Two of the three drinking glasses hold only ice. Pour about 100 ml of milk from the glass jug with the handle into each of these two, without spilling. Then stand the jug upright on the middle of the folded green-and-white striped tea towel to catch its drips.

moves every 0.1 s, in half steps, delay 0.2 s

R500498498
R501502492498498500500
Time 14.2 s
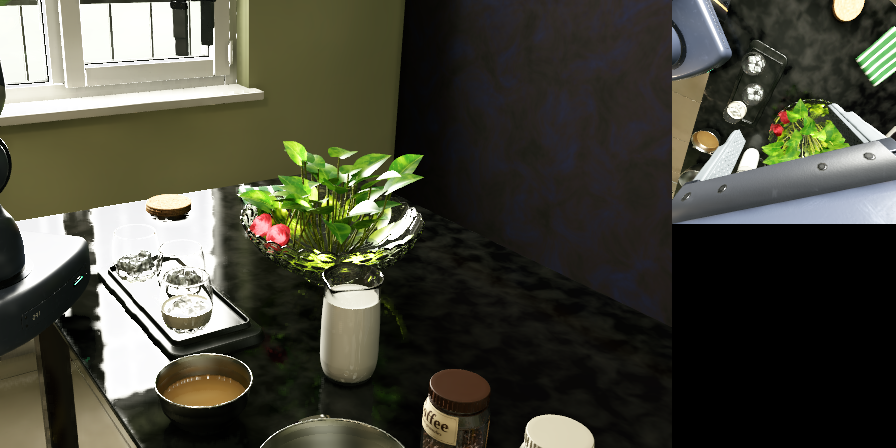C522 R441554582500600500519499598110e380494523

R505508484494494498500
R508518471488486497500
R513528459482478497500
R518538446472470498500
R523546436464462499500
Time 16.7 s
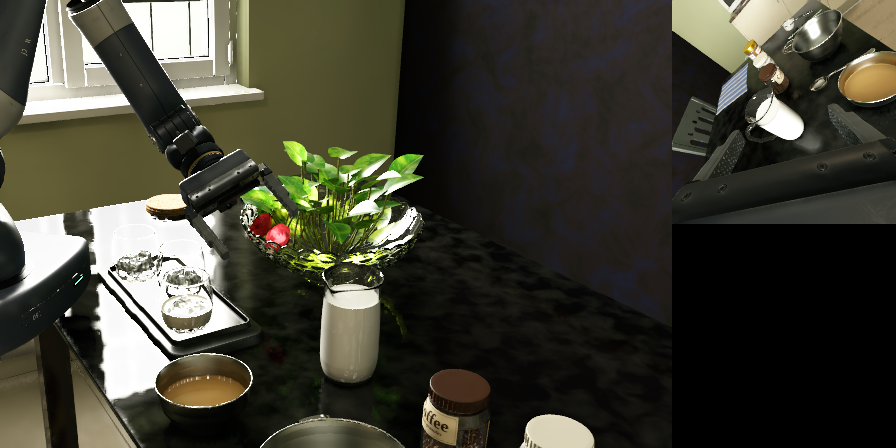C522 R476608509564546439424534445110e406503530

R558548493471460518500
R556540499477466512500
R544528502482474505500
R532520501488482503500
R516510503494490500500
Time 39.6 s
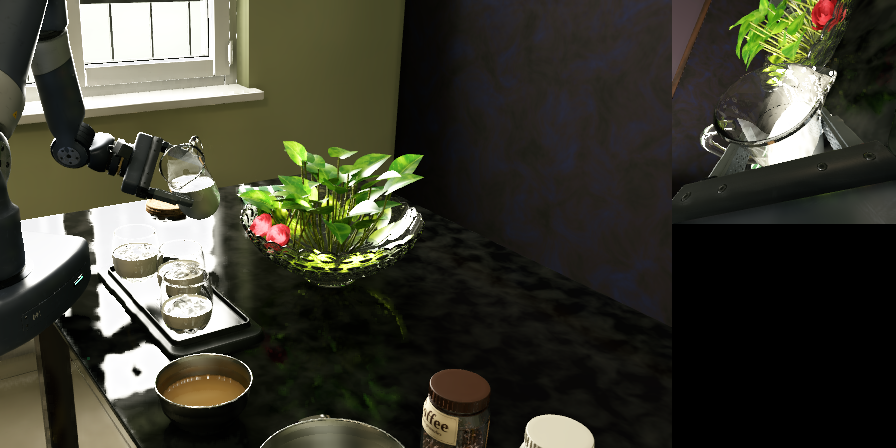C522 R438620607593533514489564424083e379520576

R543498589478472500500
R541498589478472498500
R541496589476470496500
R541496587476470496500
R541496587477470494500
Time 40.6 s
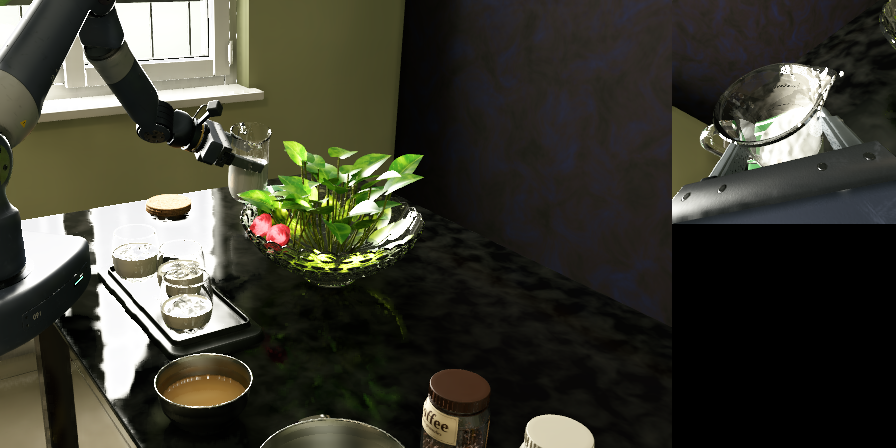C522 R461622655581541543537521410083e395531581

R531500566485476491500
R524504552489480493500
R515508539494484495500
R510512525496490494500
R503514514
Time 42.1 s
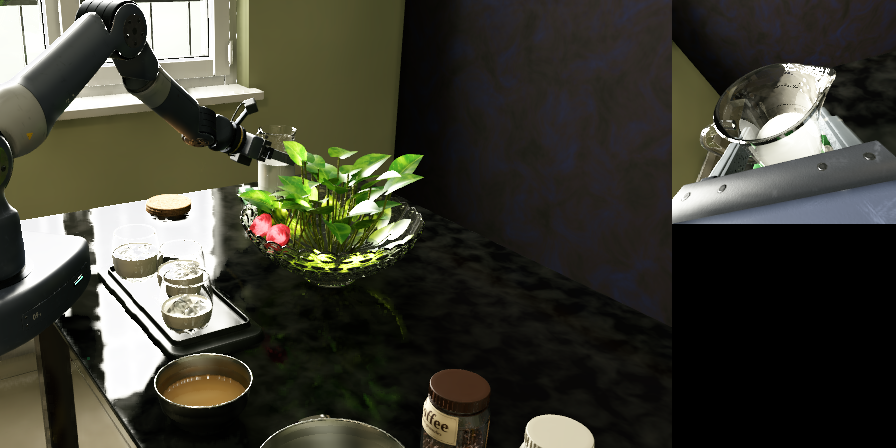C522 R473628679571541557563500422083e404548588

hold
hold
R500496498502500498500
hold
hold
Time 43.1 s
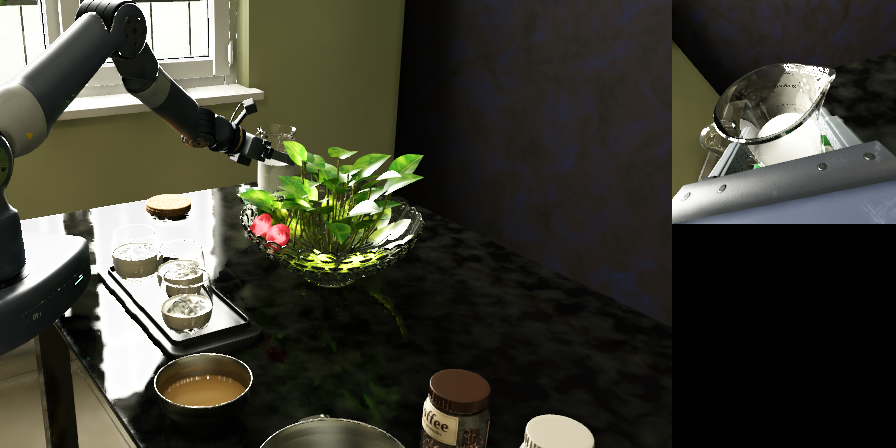C522 R473628679571541557563500422087e404548588

hold
hold
hold
R496498496498500500500
R489496491498500502500
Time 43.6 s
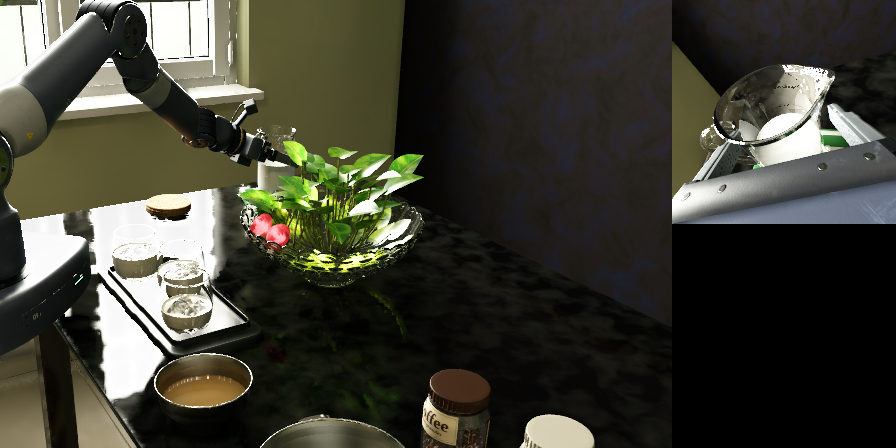C522 R473628679571541557563500422110e404548588

R478488482
R468478473
R457464465
R453450462
R455436466
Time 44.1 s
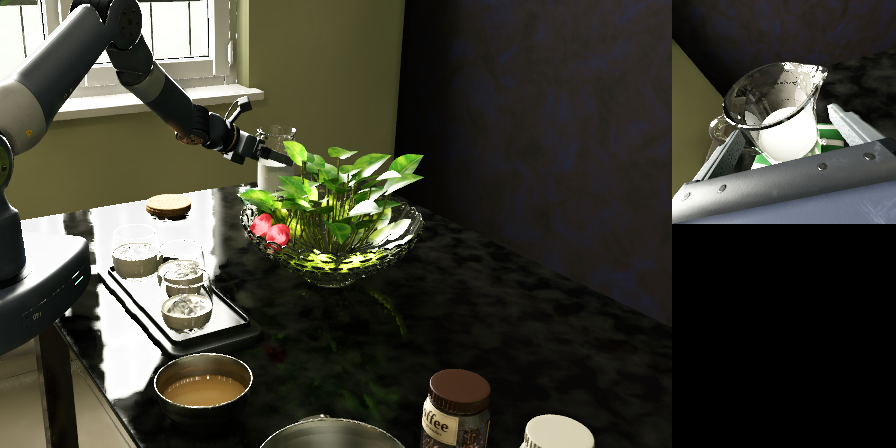C522 R468626676570542557563500422110e402543586

R464424471
R478428480
R487436487
R493454493
R496468494
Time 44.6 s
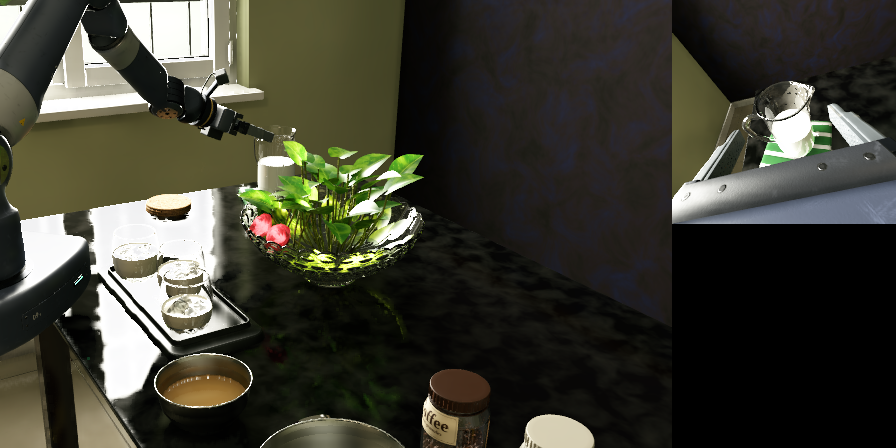C522 R458609667571542557563500422110e394526577

R498484496
hold
R500498498
R500498498
hold
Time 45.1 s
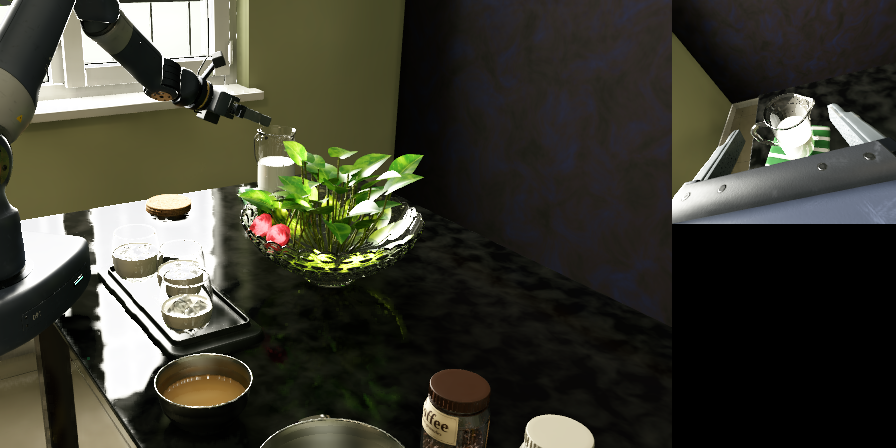C522 R457602667571542557563500422110e393521574

hold
hold
hold
hold
hold
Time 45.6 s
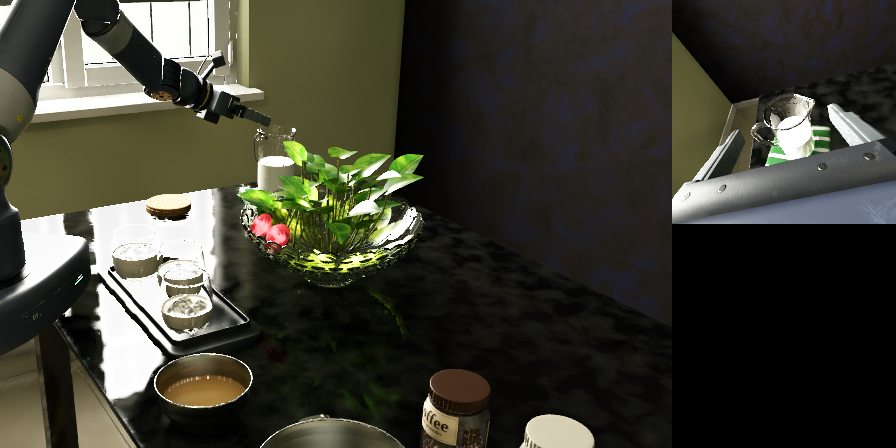C522 R457602667571542557563500422110e393521574

hold
hold
hold
hold
hold
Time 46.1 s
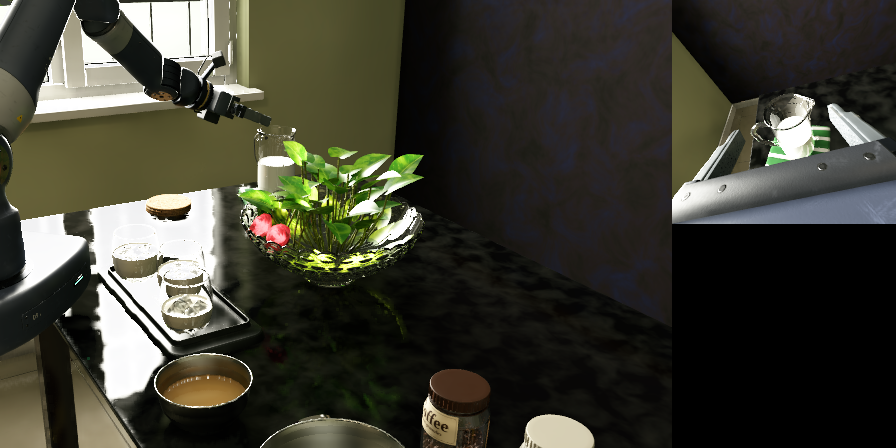C522 R457602667571542557563500422110e393521574

hold
hold
hold
hold
hold
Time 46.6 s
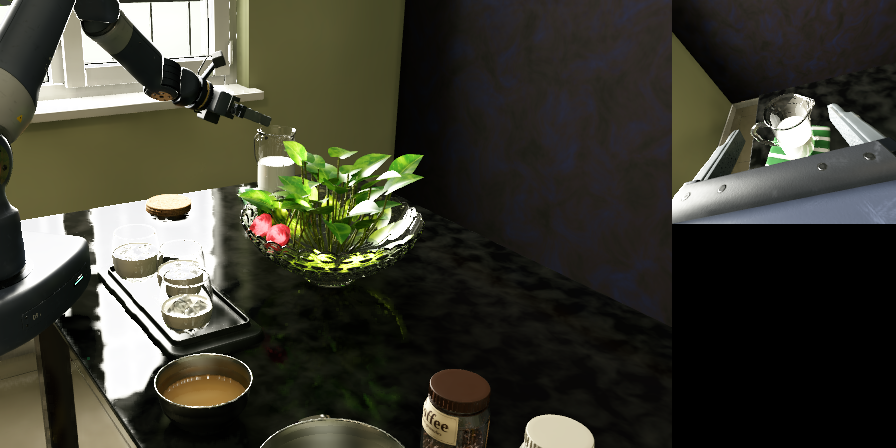C522 R457602667571542557563500422110e393521574

done
